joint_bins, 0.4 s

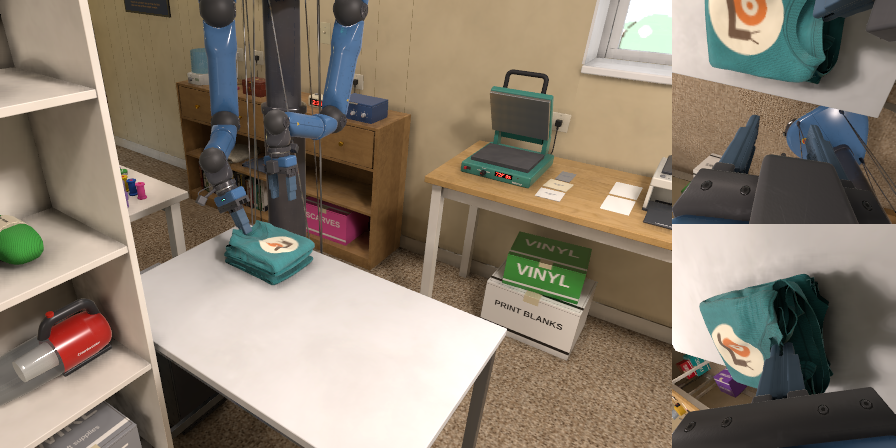R joints 6 2 93 24 -75 -142, 529 -173 86, 37 36 -86, -61 -60 -52, 2. L joints -42 11 98 -10 -102 -7, 434 -51 149, 19 5 -98, -71 -68 -17, 60. Torso joints 786. Base. Camera 1889 -149 823, -87 16 -47, 17 99 2

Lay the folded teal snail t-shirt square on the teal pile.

131 124 131 133 132 123 6 128 128 128 128 128 128 162 128 128 128 128
